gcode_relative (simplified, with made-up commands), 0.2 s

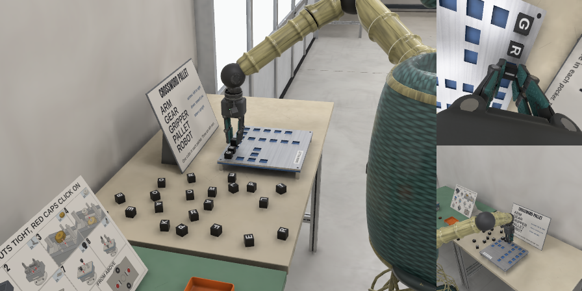R 755 -258 82, 0 1 -100, 97 25 0, 24. Base. Camera -72 1139 833, 49 -76 -43, -85 -52 -4

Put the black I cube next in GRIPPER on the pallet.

G91 G1 X-1.2 Y-0.9 Z-3.1 A0.0 B0.0 C0.0 S0.0
